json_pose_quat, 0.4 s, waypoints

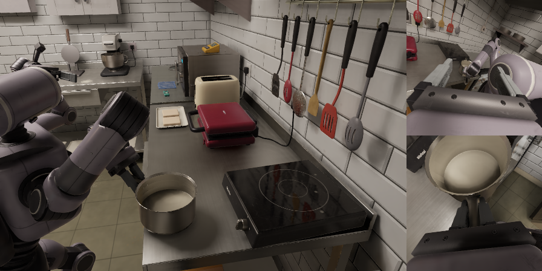R 276 -276 83, 13 -65 -75, -98 -20 1, 24. L 249 78 374, 23 -97 -7, -94 -24 24, 94. Camera -76 -870 587, 66 60 -45, 67 -74 -2
{"right": {"position": [0.276, -0.276, 0.083], "rotation": [0.226, 0.724, -0.592, 0.272], "gripper": 0.024}, "left": {"position": [0.249, 0.078, 0.374], "rotation": [0.485, 0.625, -0.380, 0.480], "gripper": 0.094}}

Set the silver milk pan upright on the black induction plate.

{"right": {"position": [0.276, -0.274, 0.098], "rotation": [0.237, 0.719, -0.587, 0.287], "gripper": 0.000}, "left": {"position": [0.249, 0.079, 0.374]}}
